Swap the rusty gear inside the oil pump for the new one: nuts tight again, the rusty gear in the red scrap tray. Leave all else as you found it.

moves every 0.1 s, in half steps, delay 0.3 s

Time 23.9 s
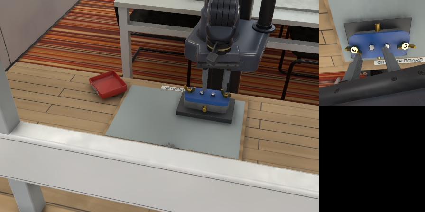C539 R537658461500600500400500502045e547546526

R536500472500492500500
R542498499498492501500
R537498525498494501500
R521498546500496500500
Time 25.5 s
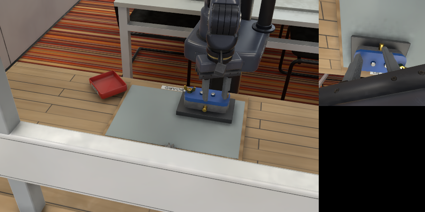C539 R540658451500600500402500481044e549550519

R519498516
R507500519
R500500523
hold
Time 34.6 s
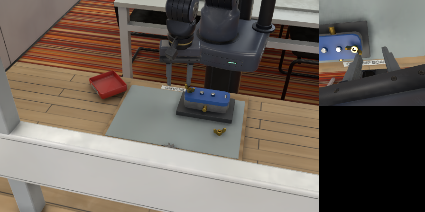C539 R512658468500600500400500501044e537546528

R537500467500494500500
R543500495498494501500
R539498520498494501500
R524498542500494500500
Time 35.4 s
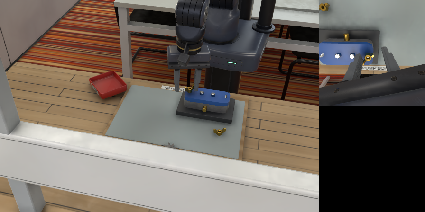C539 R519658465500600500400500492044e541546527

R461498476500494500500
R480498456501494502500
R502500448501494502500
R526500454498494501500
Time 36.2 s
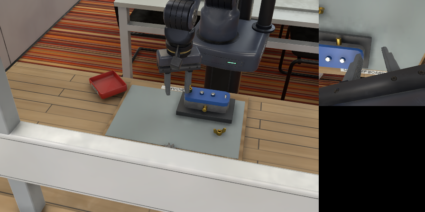C539 R515657457500600501402500481043e538550522

R519498516
R509500518
R502500523
R498500518
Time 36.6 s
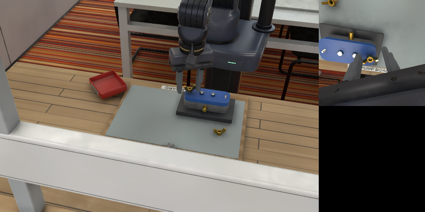C539 R521657461499600500402499478044e541547525

hold
hold
hold
R501498502499500498475
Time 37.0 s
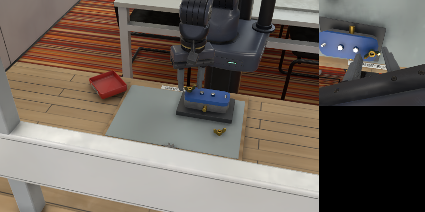C539 R522658464500600500402500479044e542546527

hold
R499498503500500500500
hold
R500498500500490500500
R500492500500476500500
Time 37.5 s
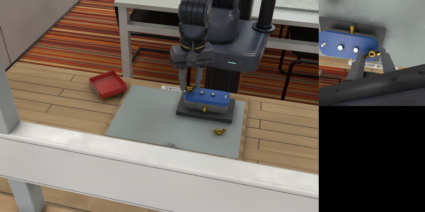C539 R522657464500600500402500479033e542546527

R500492500500476500500
R499494503500488500500
R499498503
hold
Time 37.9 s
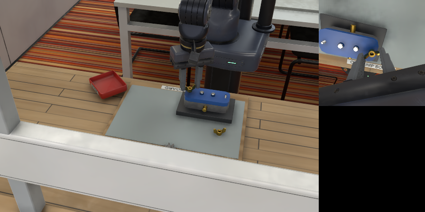C539 R522657464500600500405500468033e542546527

hold
R501486502
R496472501500498500500
R479464506500494500500
R455466510500486500500
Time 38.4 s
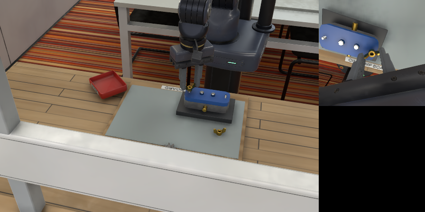C539 R522656464500600500406500465033e542546528

R429488516500476500500
R413518519500470500500
R433556514500474500500
R465582509501482502500
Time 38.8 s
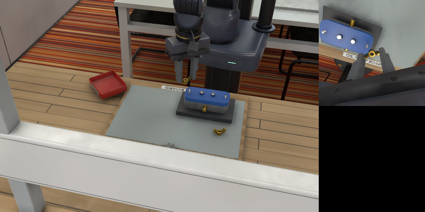C539 R515649465500600500409500458033e539545531

R489580504499490503500
R497562503
R501542502500498500500
R501528502
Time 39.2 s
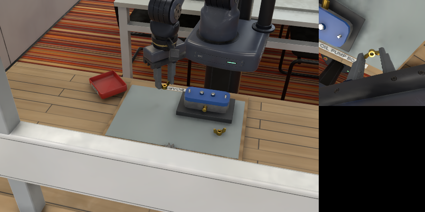C539 R503663468501600501418501443033e532550524

R500516500
R501508502
R501502502
hold
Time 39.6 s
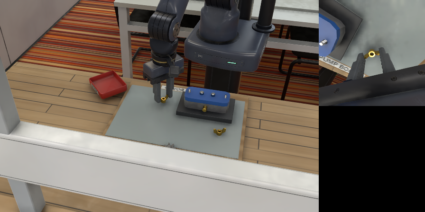C539 R503671468500600500419501442033e530553520

hold
R501498502
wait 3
R500500500500500500511
hold
hold
R499498503
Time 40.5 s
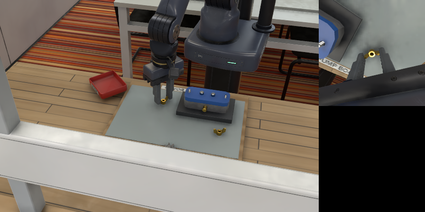C539 R503672468500600500419501442033e530553520

R499494503
R501482502
R503464501498498501528
R503438501498494501500
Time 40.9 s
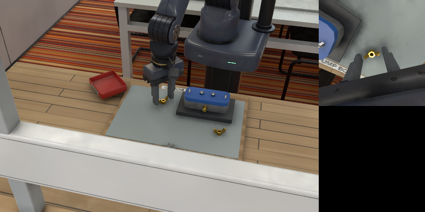C539 R503672468500600500419501442044e530553520

R513422500500484500500
R542418493500466500500
R576434487500448500500
R601464480500436500500
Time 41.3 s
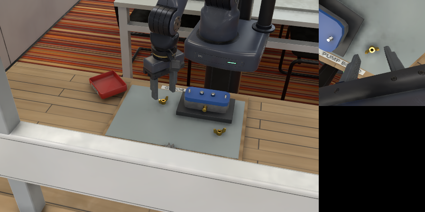C539 R503662468500600500421500439062e534548527

R609492479500434500500
R596506482500446500500
R568512488500462500500
R540518494500478500500
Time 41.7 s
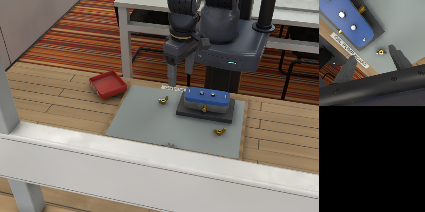C539 R521651464500600500452500412072e544545530

R516518498499490498500
hold
hold
hold
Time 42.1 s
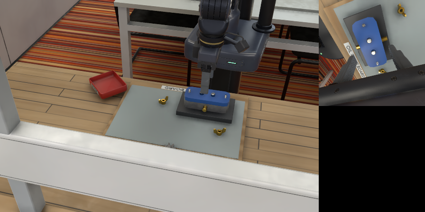C539 R534654461499600500475500403072e547545527

R500508500
R500518500
R498530501
R499536503
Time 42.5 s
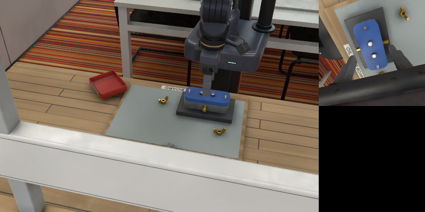C539 R534655461500600500476500403072e547546527

R499530503
R499518503
hold
hold
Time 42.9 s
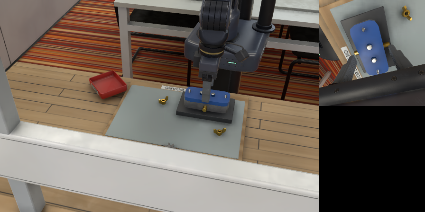C539 R534661461500600500476500403072e546548523

R500498500500500500471
hold
hold
hold
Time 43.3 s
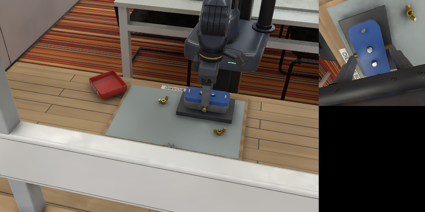C539 R534663461500600500476500403072e546548523

hold
hold
hold
hold
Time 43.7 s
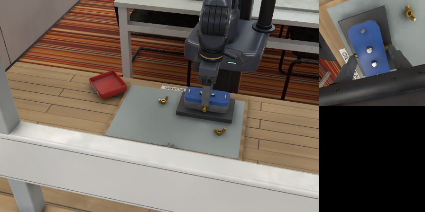C539 R534663461500600500476500403061e546548522

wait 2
R499496503
R499490503
R499482503
R500476500
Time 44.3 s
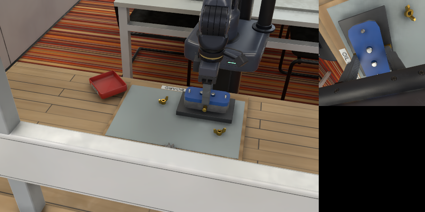C539 R534663461500600500476500403056e546548523

R500468500
R496462500
R477460489
R453464477
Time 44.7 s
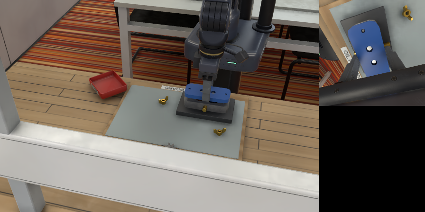C539 R534658461500600500476500403056e546547525

R422476461
R400492448
R391506442
R400522448
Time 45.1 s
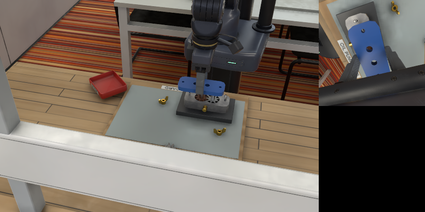C539 R524651456500600500476500403056e543548524

R429550464
R461576480
R485576493
R497562499
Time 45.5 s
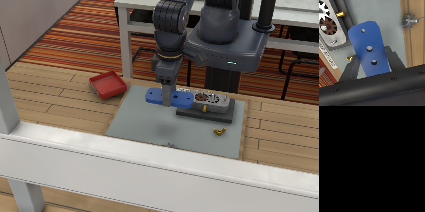C539 R503657445501600500476501403056e531558513

R503542501
R503526501
R501514502
R501506502
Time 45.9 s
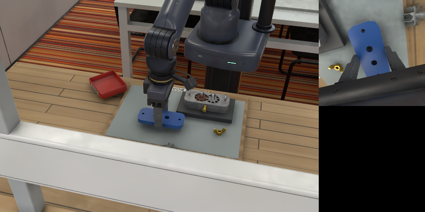C539 R501671443500600500476500403056e528564507

R499502503
hold
hold
R501498502
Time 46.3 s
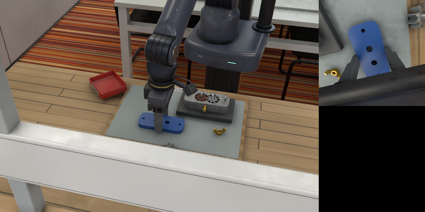C539 R501674443500600500476500403056e528565506

hold
hold
hold
R501498502500500500516
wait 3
R499494503
R499482503
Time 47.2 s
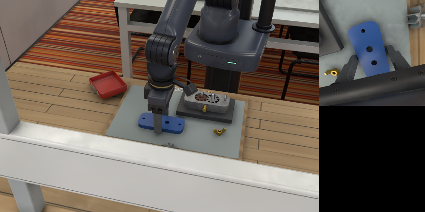C539 R502673443500600500476500403072e528565506

R499464503500502500460
R501436502500510500460
R509418507500526500460
R527414520500554500466
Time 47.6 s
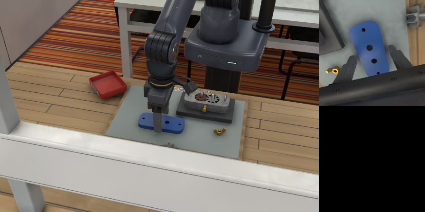C539 R501670443500600500476500403066e529564508

R546430532500578500500
R558460541500592500500
R565486544499596498500
R569496547499598498500
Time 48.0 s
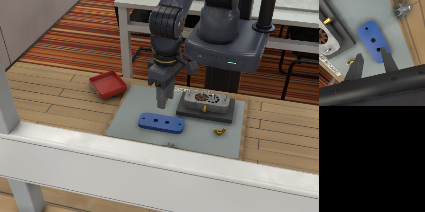C539 R507653447500600500441500419030e534554516

R569500547501596497500
R565508544501588497500
R554514537501572497500
R532516524500544500500
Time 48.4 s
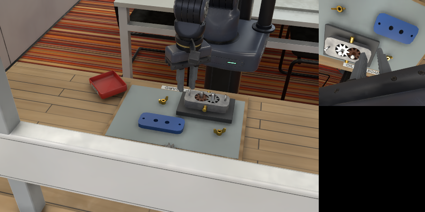C539 R522651456500600500402500479023e542547525

R513516512500520500500
hold
R501502502
hold
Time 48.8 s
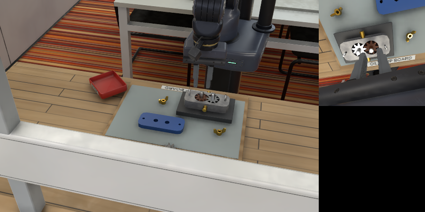C539 R530655462500600500401500516023e545546527

hold
R498506501
R498516501
R501528502500502500500
R501532502
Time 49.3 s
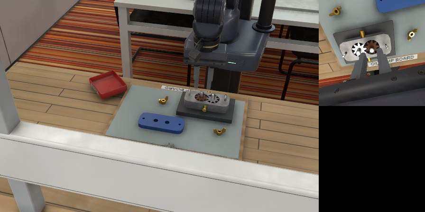C539 R530656462500600500401500516023e545546527

R501526502
R501516502
hold
R499502503
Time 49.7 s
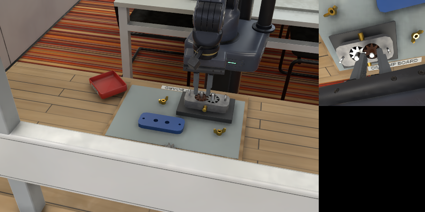C539 R530662462500600500401500517023e544548523

R499500503500500500477
hold
hold
hold
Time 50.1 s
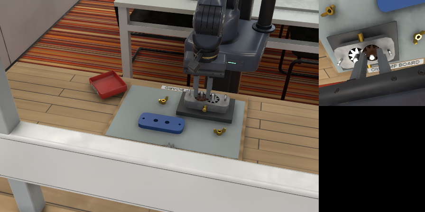C539 R530663462500600500401500517020e544548523

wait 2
R500494500
R500486500
R499476503
R499466503
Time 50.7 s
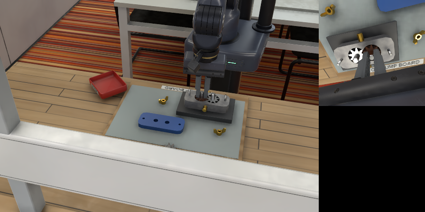C539 R530663462500600500401500517011e544548523

R499458503
R495452504
R469452514500506500500
R437460525500512500500
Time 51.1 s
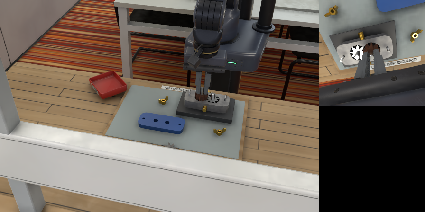C539 R530657462500600500401500517011e545546527

R407476537500518500500
R388492544500522500500
R381498546500526500500
R379498547501526502500
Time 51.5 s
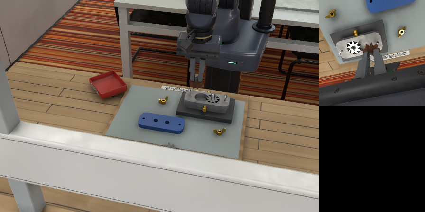C539 R521648466500600500403500523011e542543533

R379500547501526502500
R381500546501528502500
R379500549501528502500
R381502548501526502500
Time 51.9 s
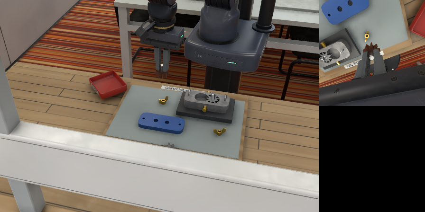C539 R496648476501600500409501541011e532544536

R390516543500524500500
R401532539500522500500
R437552525501514502500
R471562513501508502500
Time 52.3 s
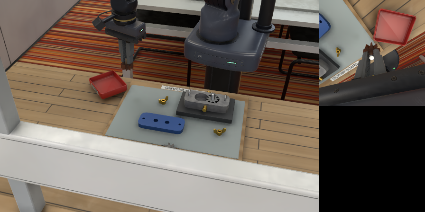C539 R470649486501600500419500558011e520548537

R492552503
R498532501
R503514501
hold
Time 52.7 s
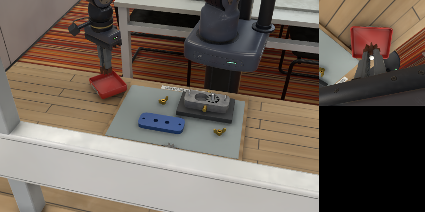C539 R458660491501600500425500566011e512554534

hold
hold
hold
hold
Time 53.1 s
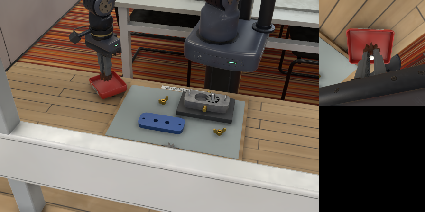C539 R458663491500600500425500566011e511555533

hold
R502498499
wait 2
R501498502
hold
R501502502
R501508502
R501510502
R501508502
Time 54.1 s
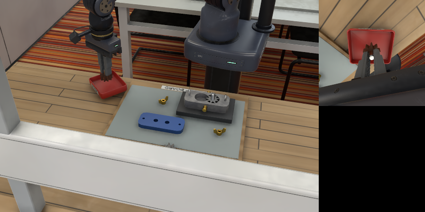C539 R458663491500600500425500566011e511555533

R501508502
R501510502
R501510502
R501510502
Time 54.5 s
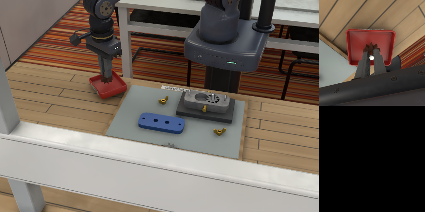C539 R458666491500600500425500566011e510556533

R501510502
R501508502
R502508499
R502510499
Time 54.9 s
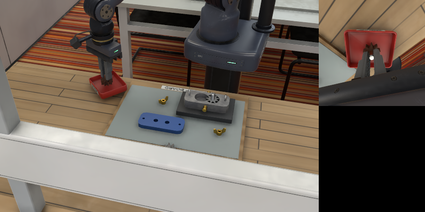C539 R458668491500600500425500566011e509557532

R501510502
R501498502
hold
hold
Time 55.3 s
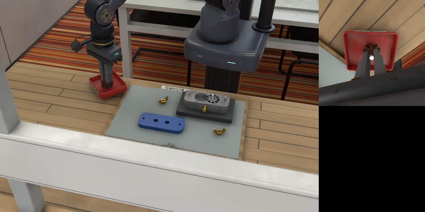C539 R458670491500600500425500566011e508557531

hold
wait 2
R501498502500500500512
hold
hold
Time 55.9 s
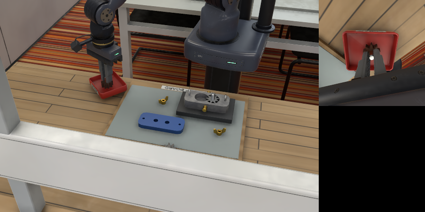C539 R458670491500600500425500566011e508557531

hold
hold
R501494502
R501486502
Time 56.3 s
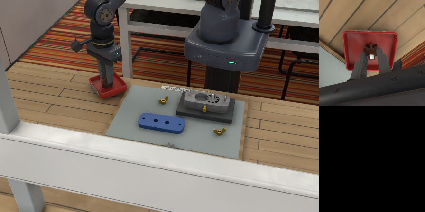C539 R458670491500600500425500566023e508557531

R501474502
R503462497498500501507
R516454479500498500500
R531454457502494499500
R549468426503488497500
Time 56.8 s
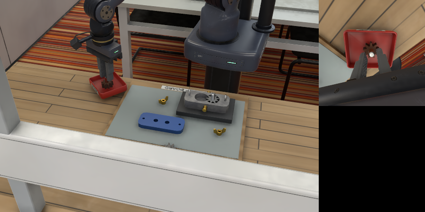C539 R458666491500600500425500566023e511555533

R566488403505484496500
R574498394505482496500
R575500391505482496500
R574500394505482496500
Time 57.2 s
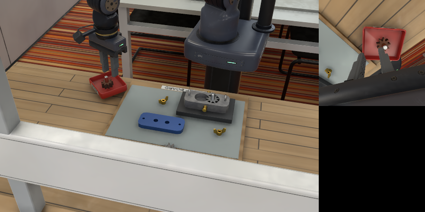C539 R466658479501600502421500561030e516555527

R576500393505482496500
R574498394503482497500
R572500395503482497500
R572500395504480499500
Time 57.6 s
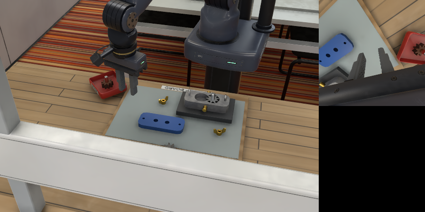C539 R482658454503600507413500549030e521563512

R571500399506482498500
R562504413503486497500
R547512431501490497500
R530518459500494500500
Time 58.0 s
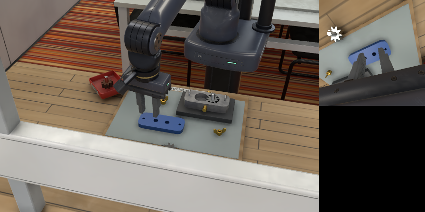C539 R497658430504599511407499536030e526578496

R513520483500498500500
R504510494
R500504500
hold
